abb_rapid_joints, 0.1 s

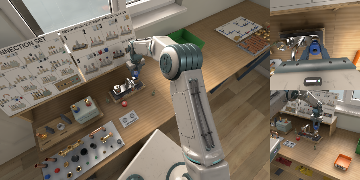R joints -52 56 13 71 -13 55 -8, 387 550 142, 0 0 -100, 96 -27 0, 37. Torso joints 589. Base. Head 41 58. Camera -25 196 797, 40 35 -85, 66 -75 0
MoveAbsJ [-52.2,55.6,12.7,70.7,-12.6,55.0,-7.6], vmax, fine, tool0;
g_MoveTo 36.9;
Set_torso [588.6];
Set_base [0.0,0.0,0.0];
Set_head [41.1,58.0];

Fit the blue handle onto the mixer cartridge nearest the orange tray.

MoveAbsJ [-52.1,55.6,12.7,70.9,-12.6,54.7,-7.6], vmax, fine, tool0;
g_MoveTo 27.1;
Set_head [41.0,57.9];
